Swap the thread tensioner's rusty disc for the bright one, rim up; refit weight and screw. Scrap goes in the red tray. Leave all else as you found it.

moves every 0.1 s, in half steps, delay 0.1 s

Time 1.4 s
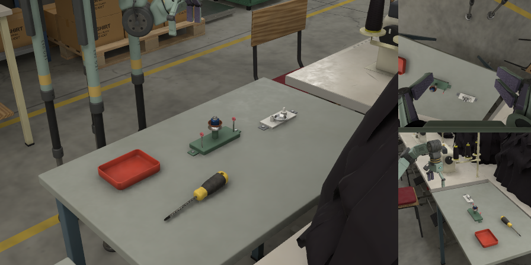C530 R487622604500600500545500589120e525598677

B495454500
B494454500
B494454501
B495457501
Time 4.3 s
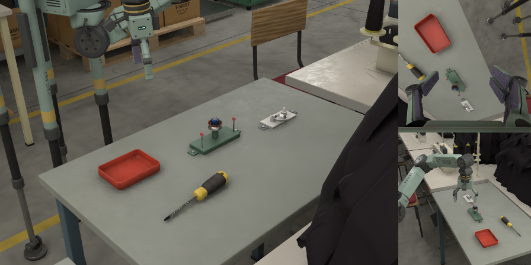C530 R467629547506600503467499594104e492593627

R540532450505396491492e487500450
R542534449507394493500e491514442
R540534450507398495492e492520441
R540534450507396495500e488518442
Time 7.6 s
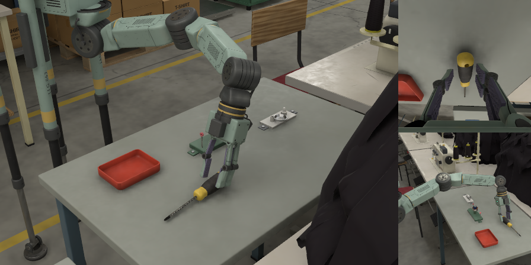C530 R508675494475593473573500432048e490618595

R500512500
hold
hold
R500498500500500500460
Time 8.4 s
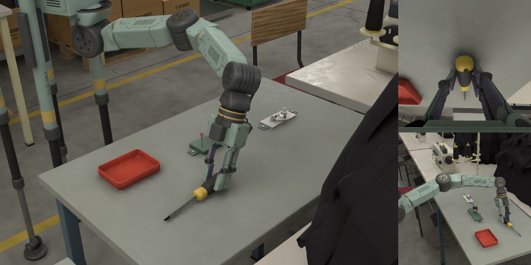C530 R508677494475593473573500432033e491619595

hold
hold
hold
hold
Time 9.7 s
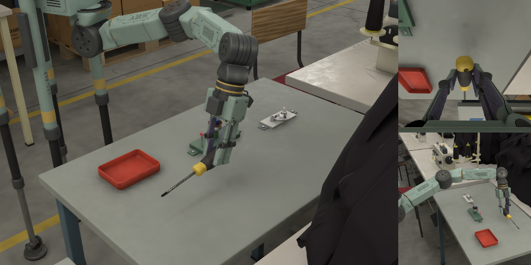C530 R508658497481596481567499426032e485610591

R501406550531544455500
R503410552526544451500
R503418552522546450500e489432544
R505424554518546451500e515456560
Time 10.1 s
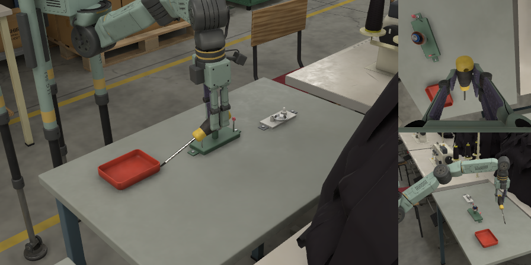C530 R508639507510599503542499409032e476596589

R503434552514548453500e533478571
R503438552509548452500e540488580
R502444554504550452500e543490595
R502452554498552455500e547500606
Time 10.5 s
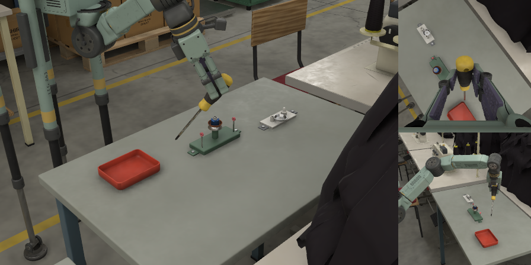C530 R509624518546589503508499400032e481589604

R502462557495556458500e557524615
R501468558493556461500e564558616
R501474558487558464500e560574624
R500482559485560467500e545576643
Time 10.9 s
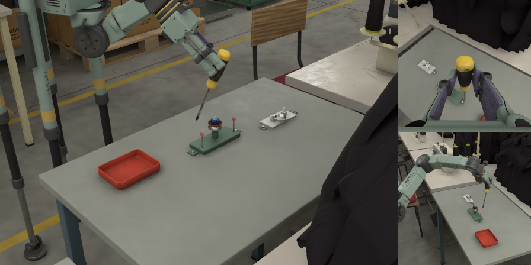C530 R509615529568570478470499405032e492593627

R498488561485560472500e530580653
R495494561485562478500
R497502557485560484500
R498510547487552488500
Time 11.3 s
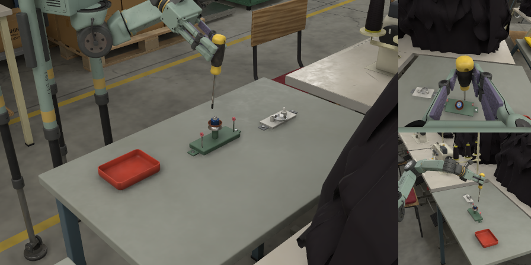C530 R509612542563550441432500427032e499611658

R498518528491532495500
R498522511496514499500
R499518501
hold
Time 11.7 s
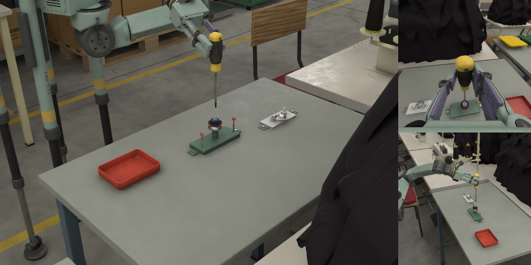C530 R508615549549542424416500446032e498629674

hold
hold
hold
R499510501
R499518501500502500500
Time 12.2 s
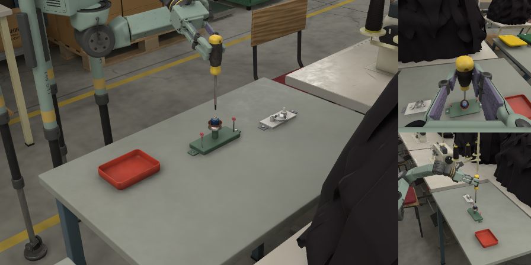C530 R508616549549542424416500446032e498629674

R499522501
R500522503500504500500
R500518503
R500514503
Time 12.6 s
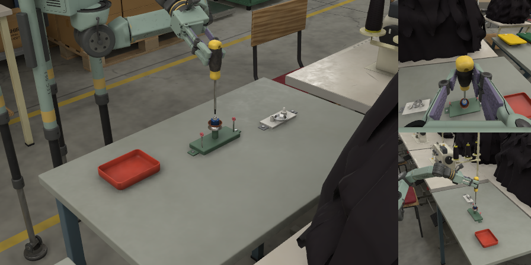C530 R508620549548542423415500447032e498633676

R499512501
R500510500
R500506500
hold
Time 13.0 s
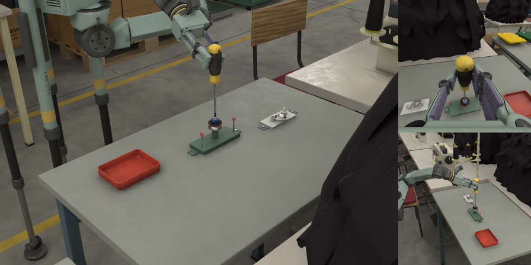C530 R508622550547542422415500448032e498635677

hold
hold
R500506497501492501500
R500506497501484501500
R498506496503476500500
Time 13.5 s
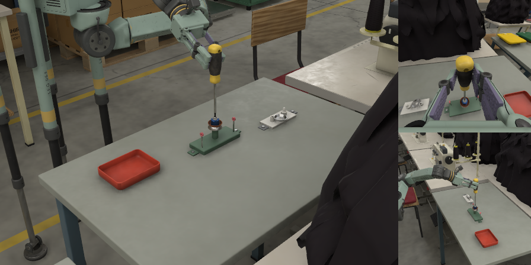C530 R508622550549542423415500447032e498634676

R498506496501472501500
R498506496501468501500
R500506497501462501500
R500506497501458499500
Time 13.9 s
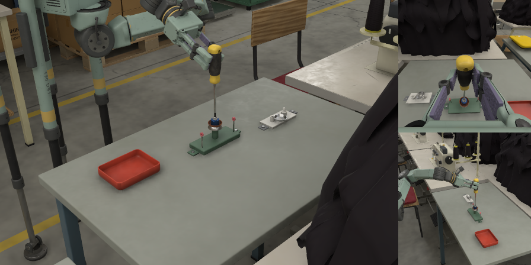C530 R507622549561542433426500433032e500627670

R501506499501458499500
R501506499503460500500
R501506499503460500500
R501506499503460500500
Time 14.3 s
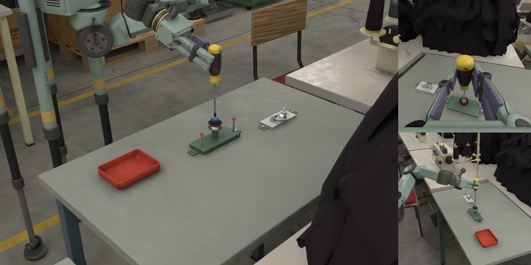C530 R507622548576542451446499416031e501616657

R501506499503464500500
R501506499503470500500
R501506499503478500500
R501506501503488500500
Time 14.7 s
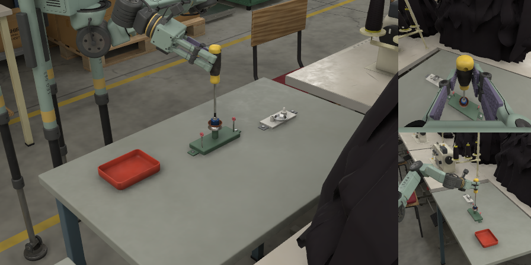C530 R506622548586542471468499405031e500608643

hold
hold
hold
R503494500
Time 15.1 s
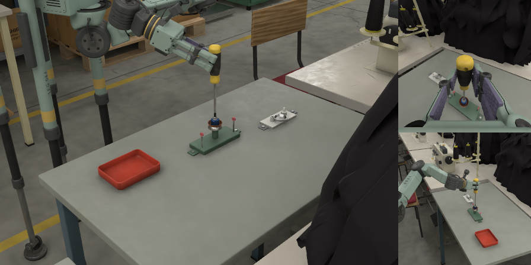C530 R506622548587542475473499404031e500607640

R503482500504498501500
R503462494505494507500
R501452482503488514500
R501470460504476531500e477460430
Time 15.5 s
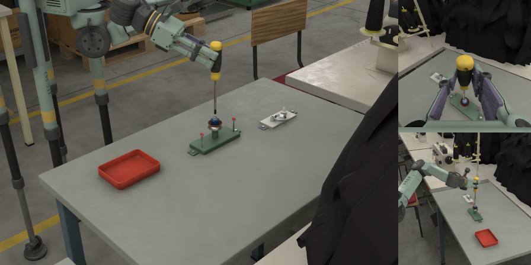C530 R507619548587544477474500403031e499605639

R502496445507466545500e468458408
R500514435505460554500e463466395
R500526432501462555500e465482402
R502538433495460555500e469500409
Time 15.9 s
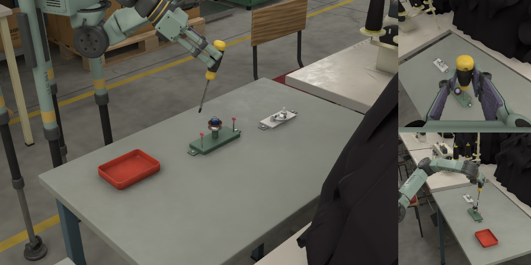C530 R507616537573569497496500400031e493597621

R502548433492460553500e474518416
R503560432488462551500e481536420
R504568430484460553500
R503578429480460555500
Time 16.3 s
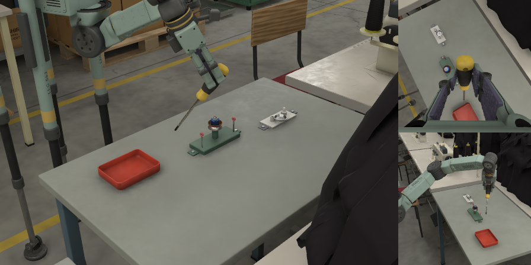C530 R507625523540591510524500403031e487600602

R503586429477460552500
R504594428471460549500
R506598429468460547500
R504604430465460544500
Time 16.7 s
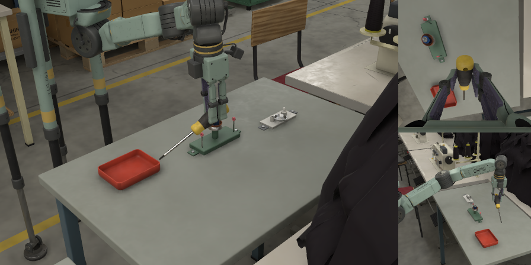C530 R507642509501600501551500414031e485612590

R505604436466462540500
R505604450473470529500
R505592472482484516500
R504576487490492507500
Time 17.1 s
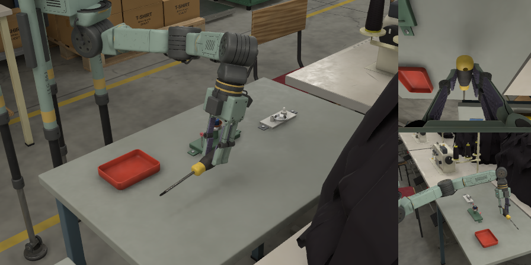C530 R507663496477595477571501429031e490629591

R503556497
R501536501
R501524501500500500514
hold
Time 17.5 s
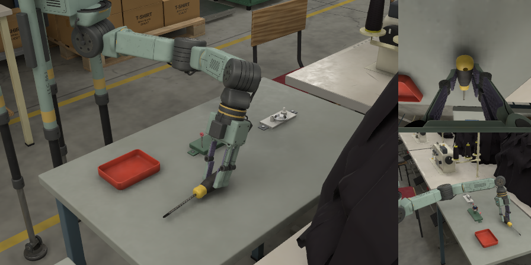C530 R508676494474593473573500432031e492637594

hold
R500502500
hold
hold
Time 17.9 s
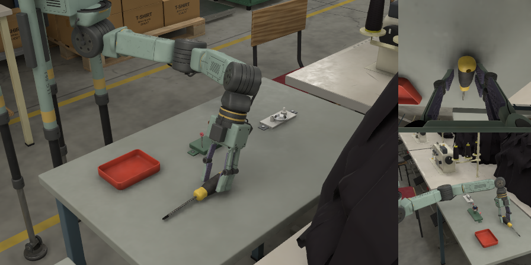C530 R508677494474593473573501432046e492638594

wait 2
R500488500503500497500
R500474500505500494500
R500450500511500488500
R502432504518502484500
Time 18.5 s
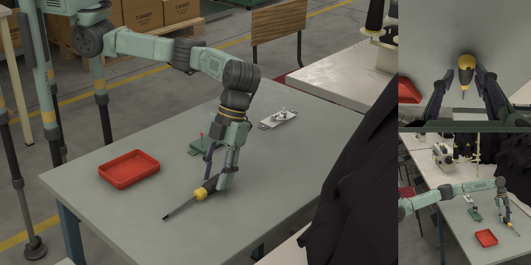C530 R508675494476594474573500432046e492636593

R502414507520516478500
R502414515522534476500
R501440525515564481500
R500474535508590488497
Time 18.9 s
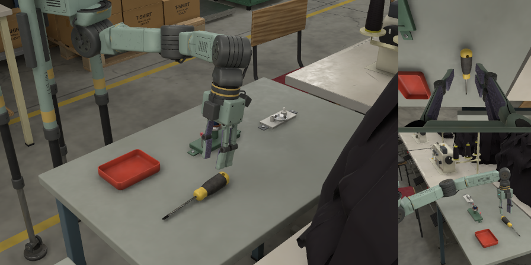C530 R508659496487599489565500424046e483622583

R503496541503604494500
R503498541501604496496
R502496540500604494500
R500498541500606494500e527492539
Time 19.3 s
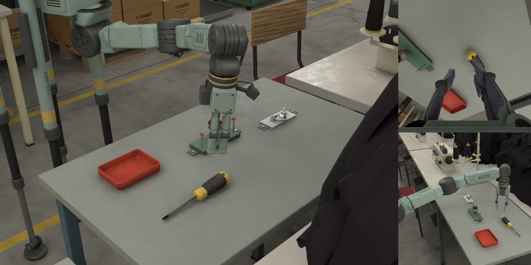C530 R509655503490600500503500400041e483620585

R502498540500606497500e523480543
R502498540499606499497e524480544
R502498540499606499500
R502498540496606499500e526484554
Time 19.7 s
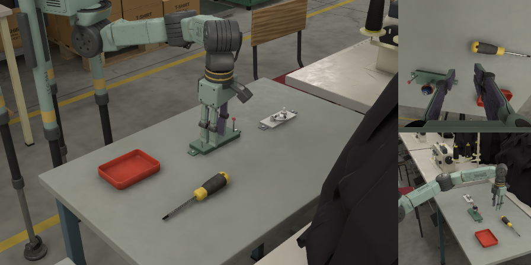C530 R509655512496600505433500425038e489617593

R500498538497606500500e522482553
R500496541497608500497
R500498538499606501500
R502498540499604501500
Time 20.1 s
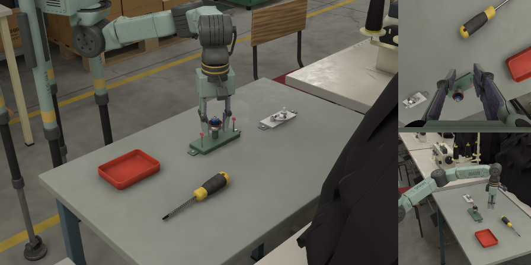C530 R509654520500600504400500492035e494614604

R502498540497606503500
R502496540497608503497e515492549
R501498537499604501500e510488545
R500498538500604503500
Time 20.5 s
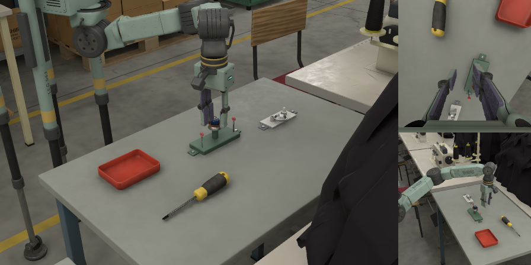C530 R509654528501600501422500563032e498614615

R500498538500604503500
R502498540500606503500e510502539
R502498540501608501500e507498542
R500496538501604501496e503486541
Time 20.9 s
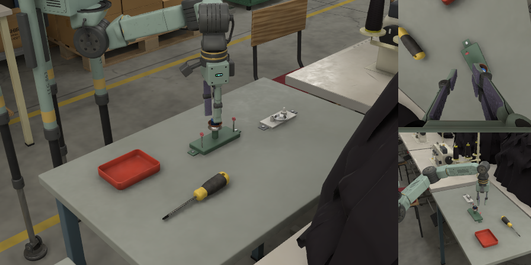C530 R509654536501600500487500599032e500614623

R500498538501606501500e503490541
R500502538501602501500e506506538
R500520530501582501500e508522529
R501536523501558501500
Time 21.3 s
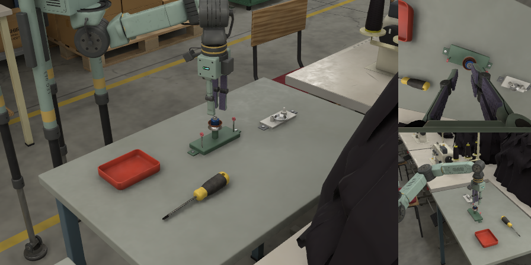C530 R509653544501600500556500583028e501613632

R500538511500530500500
R500530503
R500518500
hold
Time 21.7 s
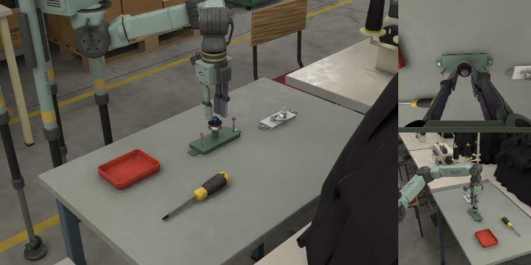C530 R509660547500600500577500564028e503618635

R500500500
hold
hold
R500500500500500500481
hold
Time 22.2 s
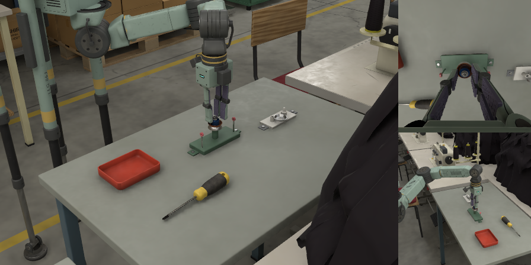C530 R509661547500600500576500565028e503618635

hold
hold
hold
R501500501500500500494
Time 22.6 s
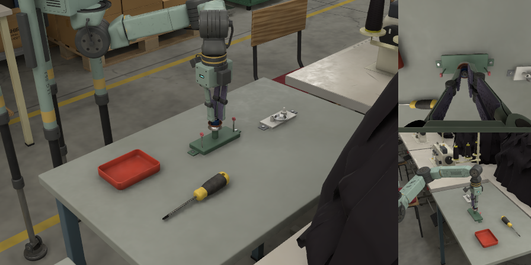C530 R509661547500600500576500564013e503619635

hold
R501500501500500500504
R501498499500486500500
R501498499501464501500
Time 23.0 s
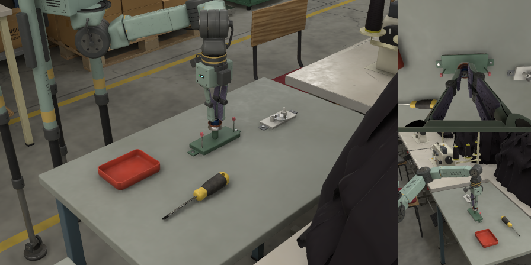C530 R509661547500600500576500565013e503619635

R501498499500434500500
R501498499500408500500
R501498499500394500500
R503498500500388500500
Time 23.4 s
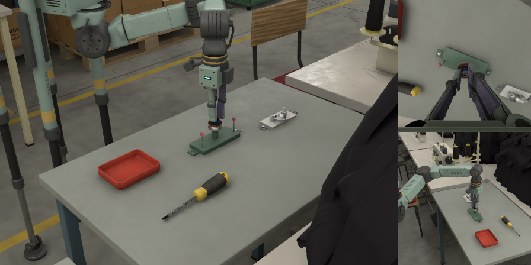C530 R509661547499600500534500594012e502617635

R503498500500388500500
R503498500501388499500
R500498500501386499500
R500498500500390497500
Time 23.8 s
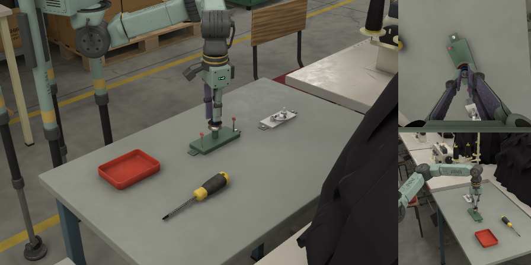C530 R509661547499600501457499590012e501612636

R500498500499388499500
R500498500500390500500
R500498500500388500500e494482500
R500498500500386500500e500498500
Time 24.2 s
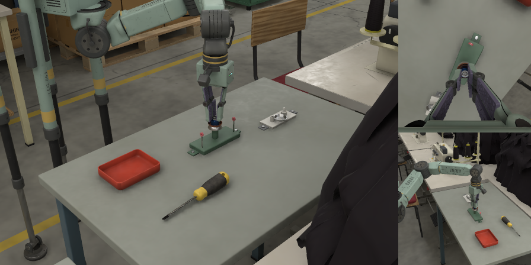C530 R510661547500600500405500532012e500607636

R500498500500386500500
R500498500500386500500e501504499
R500498500500386500500e501504499
R500498500500388500500
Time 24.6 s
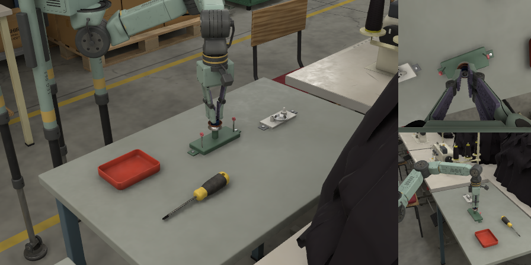C530 R510661547500600500411500454012e499607637

R500498500500388500500e501502499
R500498500500388500500
R500498500500388500500e497492497
R499498499501386499500e500502497
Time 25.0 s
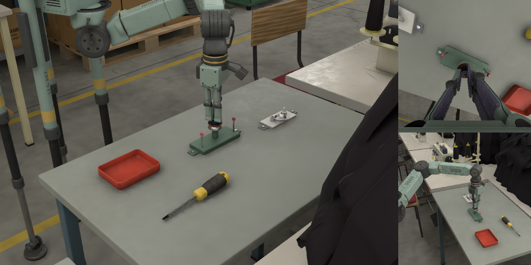C530 R509661547500600500470500405012e500607637

R499498499500386500500
R499498499500386500500e500500500
R500498500500386500500e501504499
R501498499500388500500
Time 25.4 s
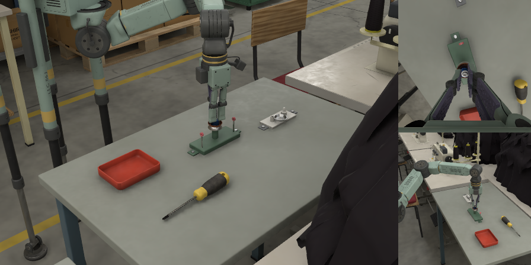C530 R509661547500600500549500413012e499606637

R501498499500400500500
R501498499500418500500
R501498499500446500510
R501498499500474500509
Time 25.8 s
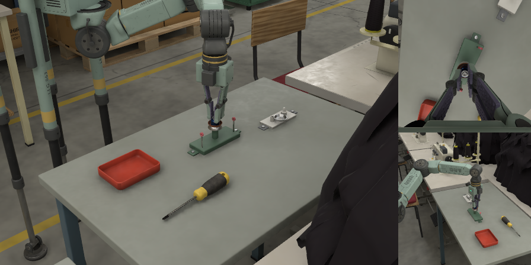C530 R509661547499600500592501461012e498604637

hold
hold
hold
hold
R499500501500514500500
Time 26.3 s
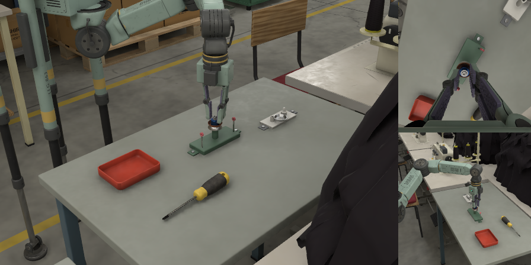C530 R509661547499600500594500467021e498603636

R499500501500538500500e507516501
R500502500500570500500
R501502499500596500500
R500500500500612500500
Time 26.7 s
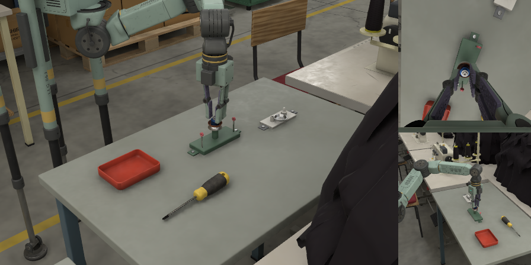C530 R509661547499600500583500444021e499606636

R500500500500616500500
R500500500500618500500
R500500500500616500500
R500500500500618500500
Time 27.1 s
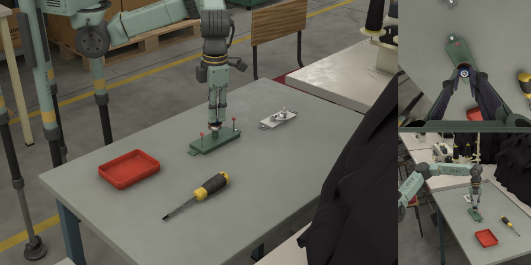C530 R509661547500600500517500402021e501611636

R501500501500618500500
R500500500499618501500
R500500500499618501500
R500500500500618500500
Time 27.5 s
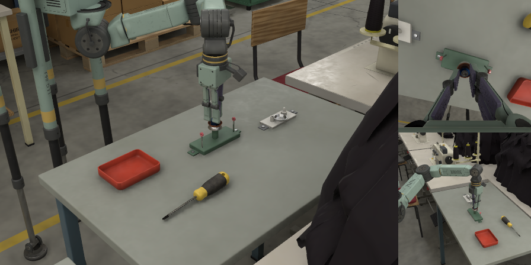C530 R509661547500600500439500421021e502615635

R501500499499618499500e500500500
R501502499500618500500
R500500500500616500500
R500500500500620500500
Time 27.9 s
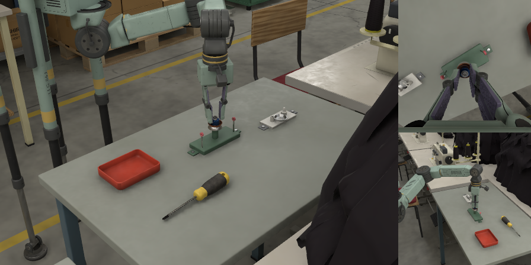C530 R510661547500600500400500492021e502617635

R500500500500618500500e497490503
R500500500500618500500
R500500500500618500500
R499502499499616501500e501502499
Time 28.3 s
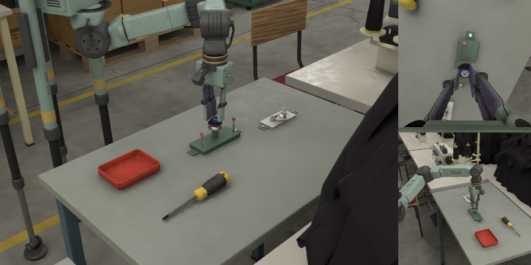C530 R510661547500600500428500569021e502617635

R499500499499618501500e497486503
R500498500500616500500
R500500500500618500500
R500502500500618500500e501506499
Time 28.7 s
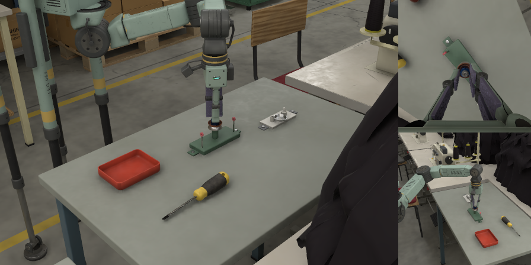C530 R509661547500600500502500600021e502617635

R499500501500618500500e497490503
R499498501500604500500
R500500500500584500500
R501500499500556500500
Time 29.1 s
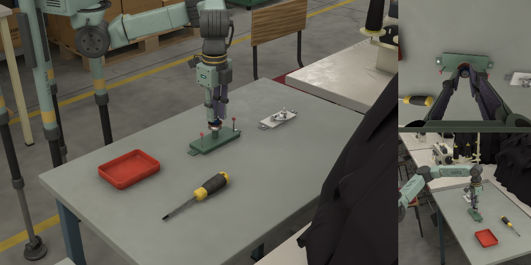C530 R509661547500600500574500567021e502617635

R500500500500528500500
hold
hold
hold
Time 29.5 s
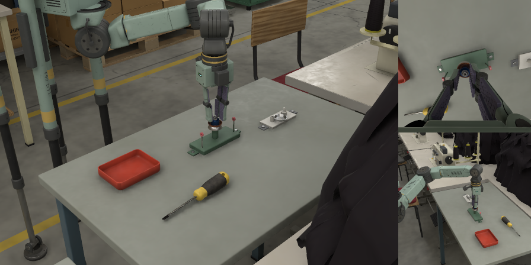C530 R509661547500600500589500546021e503618635

R500500500500500500488
hold
hold
hold
R500500500500500500495
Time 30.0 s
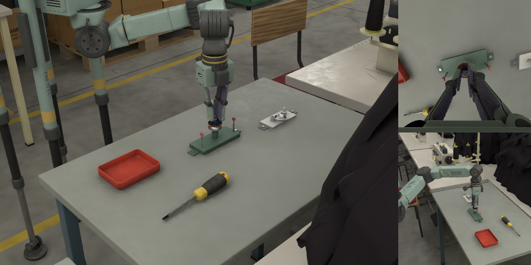C530 R509661547500600500589500546013e503618635

R500500500500500500495
R500500500500486500504
R500500500500462500500
R501500499500430500500
